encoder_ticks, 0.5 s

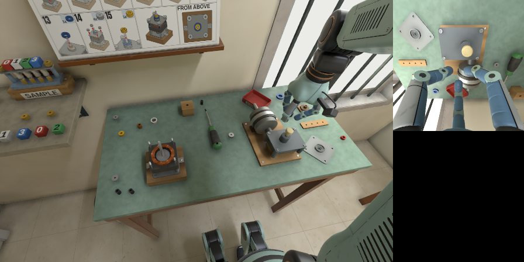R joints 26 0 110 7 58 -88, 359 -163 145, 3 0 -100, 51 86 2, 25, tips 0 -21 146, 18 10 147, -18 10 146. Torso joints 150. Base. Camera 54 196 571, 57 -12 -81, -20 -98 0
2342,2045,3301,2126,2710,1046,25,0,-21,146,18,10,147,-18,10,146,150,0,0,2048

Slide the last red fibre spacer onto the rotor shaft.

2535,2201,3182,2156,2710,837,25,0,-21,146,18,10,147,-18,11,146,150,0,0,2048
